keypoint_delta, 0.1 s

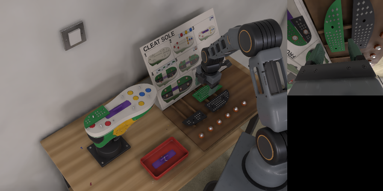R 261 1054 930, -1 100 0, 63 1 -78, 67. Camera 1118, -1 77 64, 100 1 0

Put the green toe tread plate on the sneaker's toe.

R500510500
